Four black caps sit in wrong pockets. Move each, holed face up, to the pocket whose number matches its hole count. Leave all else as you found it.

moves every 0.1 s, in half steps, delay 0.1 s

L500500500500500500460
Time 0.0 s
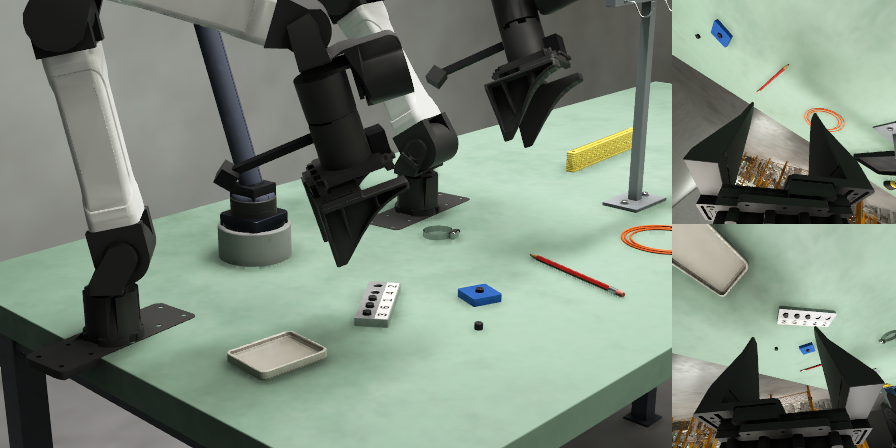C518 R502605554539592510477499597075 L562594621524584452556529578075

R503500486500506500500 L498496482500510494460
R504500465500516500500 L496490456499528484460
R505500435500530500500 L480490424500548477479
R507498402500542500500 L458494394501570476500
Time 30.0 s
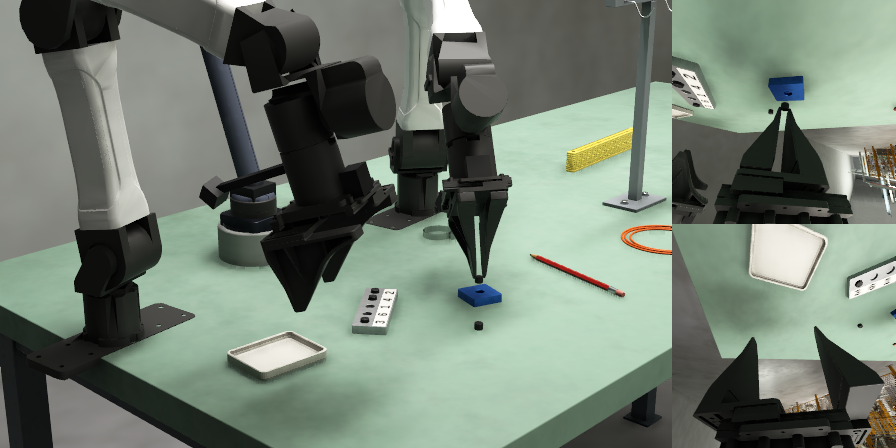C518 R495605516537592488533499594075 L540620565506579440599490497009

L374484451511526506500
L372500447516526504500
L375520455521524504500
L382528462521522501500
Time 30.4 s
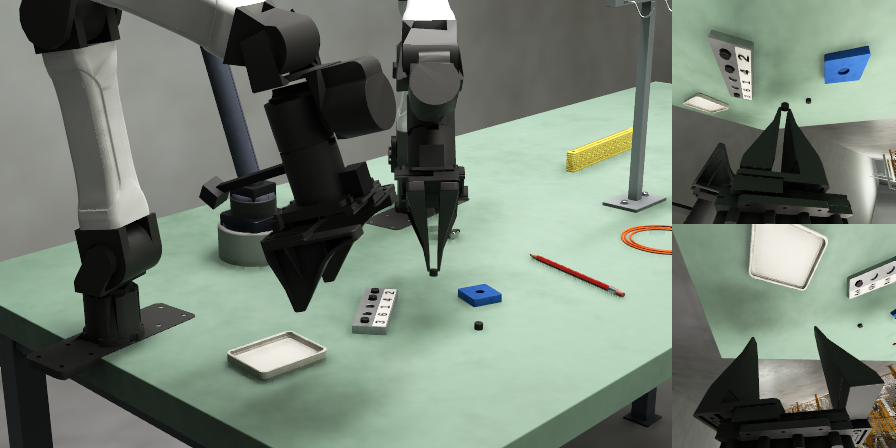C518 R495605516537592488533499594075 L524616558496580440598492484009

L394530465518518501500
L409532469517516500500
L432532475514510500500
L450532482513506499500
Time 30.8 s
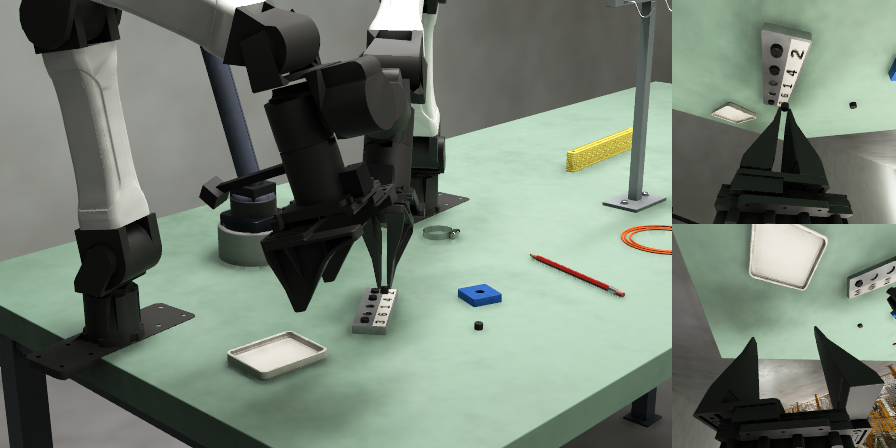C518 R495605516537592488533499594075 L510619552490583446596495474009

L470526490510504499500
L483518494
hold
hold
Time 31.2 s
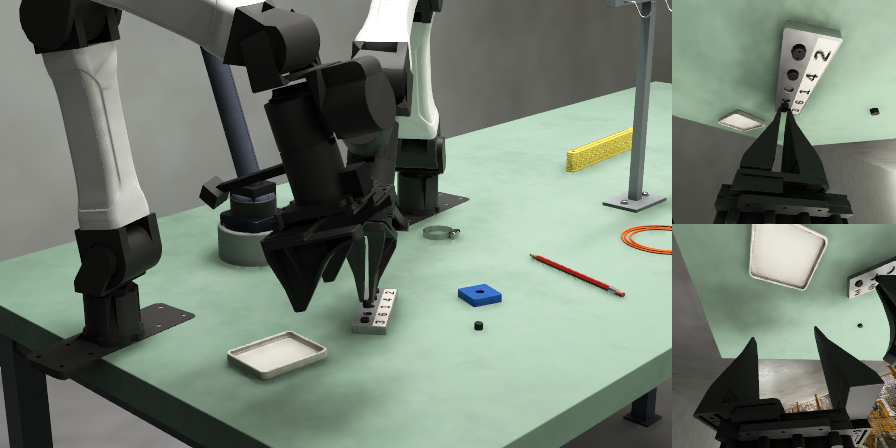C518 R495605516537592488533499594075 L506622551489585449596495471009

hold
L497508494501502499500
L500514492500506497500
L500522492
L501528490501506496500
L500528489
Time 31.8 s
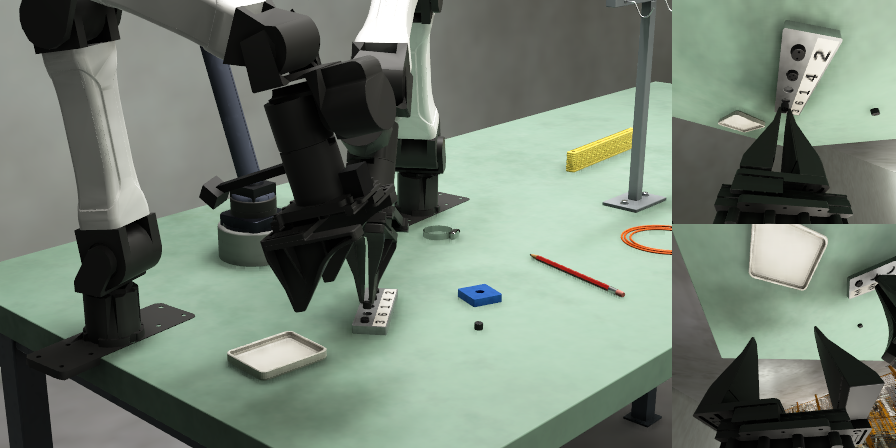C518 R495605516537592488533499594075 L506623550489586449595495470009

hold
L497520489
L496516487499502499500
L497516489
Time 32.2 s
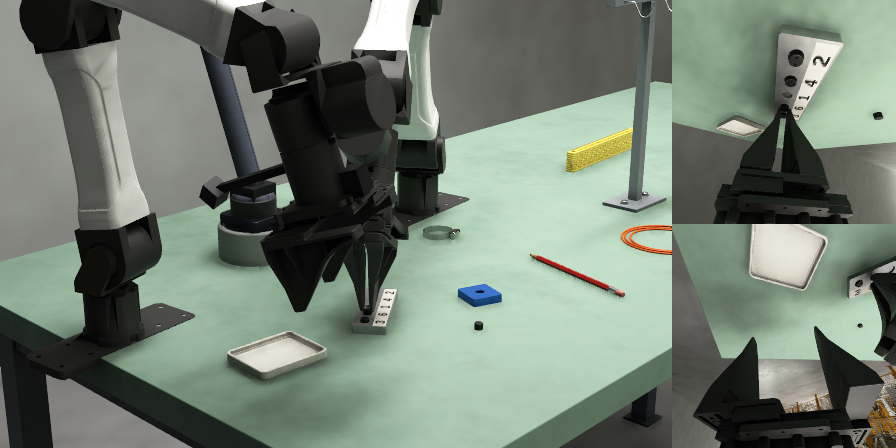C518 R495605516537592488533499594075 L506625550489586450595494469009

L499520490500502500500
hold
hold
L497520492
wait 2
L500516497501502499511
L501514501504500499500
L501512504
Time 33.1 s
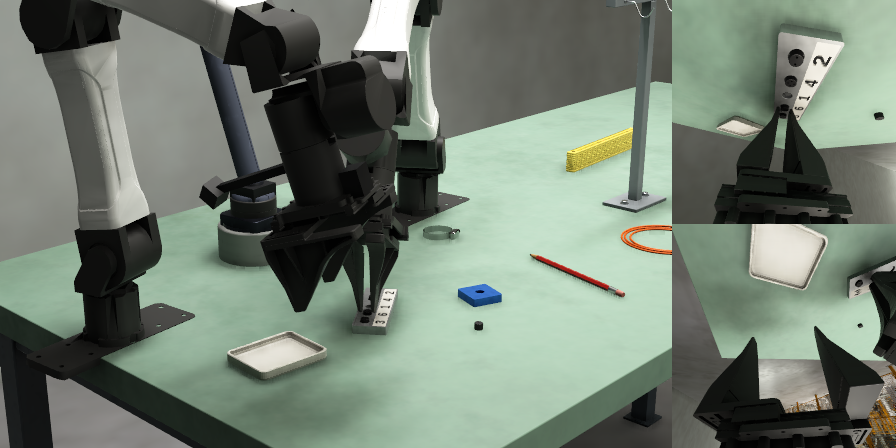C518 R495605516537592488533499594075 L506625550489586450595494469020

L501508504
L501482499496500501500
L499458493489500503500
L499448493
L499442499487500504500
L503438520492498503500
L509436545497496503500
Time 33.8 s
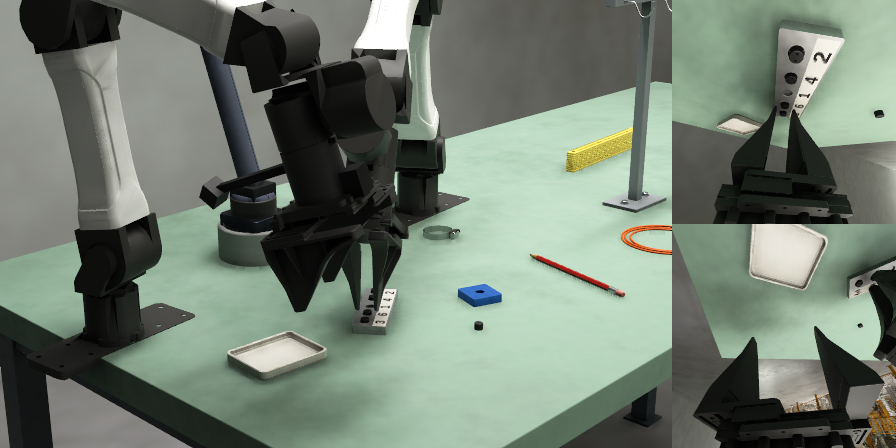C518 R495605516537592488533499594075 L506623549489585449595494470020

L513430566499496504500
L517424582499496504500
L516424583497496503500
L515426573494496506500
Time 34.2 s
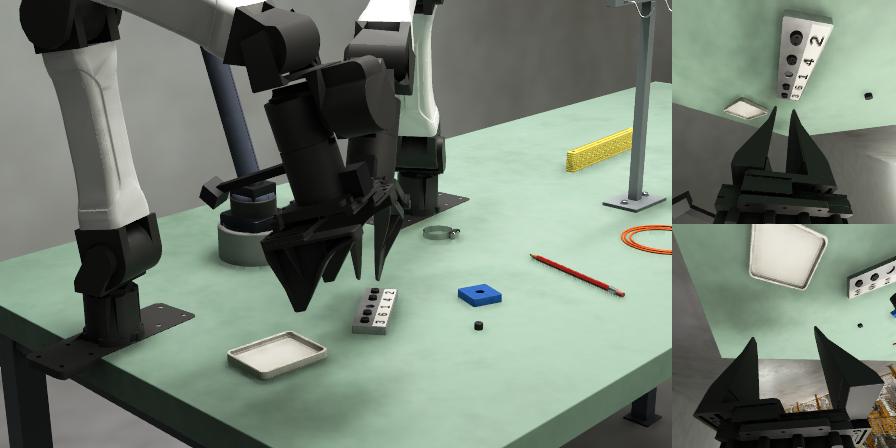C518 R495605516537592488533499594075 L507614553488582445595494471020

L510438558
L509458545497498503500
hold
L504494527
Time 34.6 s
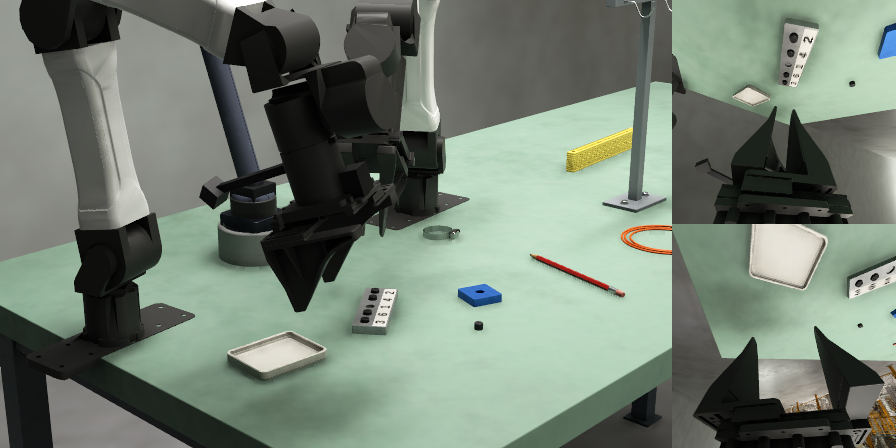C518 R495605516537592488533499594075 L508603560487579440596494472020

L503502523504498501500
hold
hold
hold
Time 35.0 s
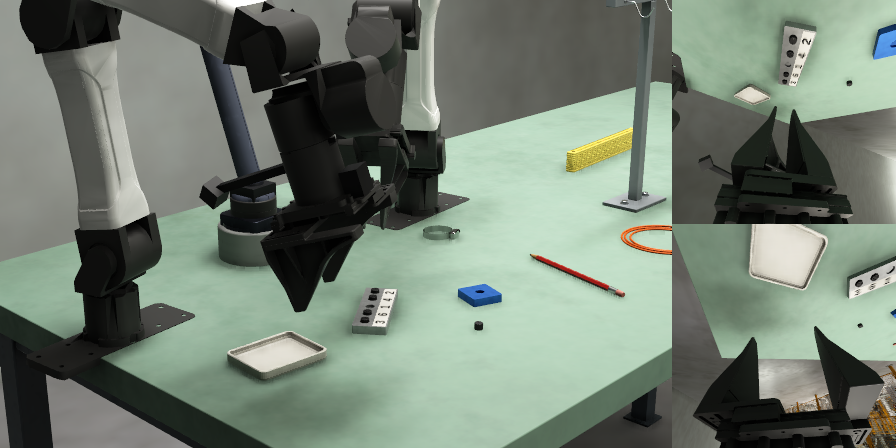C518 R495605516537592488533499594075 L508603561487579441596494472020

hold
hold
hold
hold
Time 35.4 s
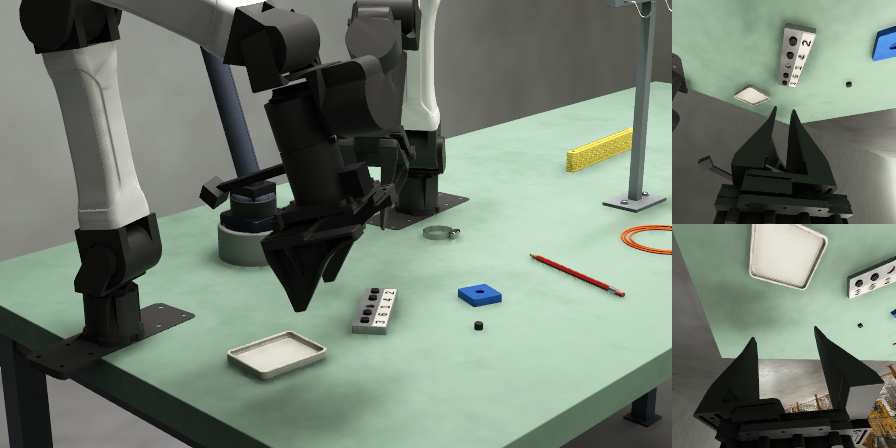C518 R495605516537592488533499594075 L508603561487580441596495472020

hold
hold
hold
hold
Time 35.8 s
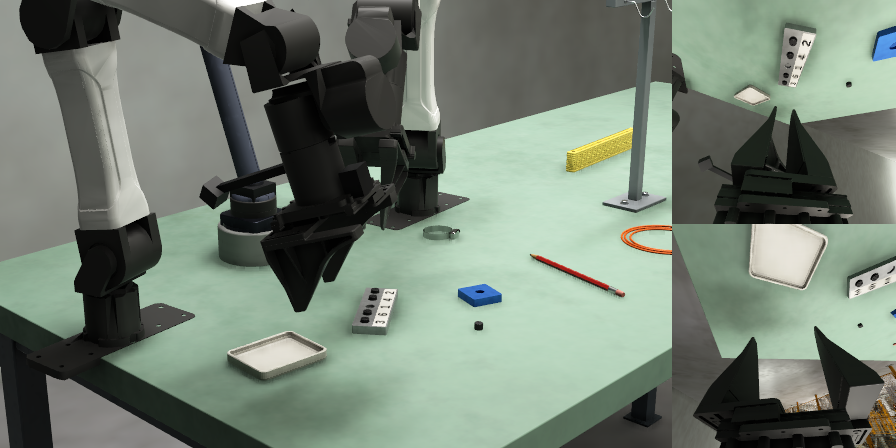C518 R495605516537592488533499594075 L508603562487580441596495472020

done
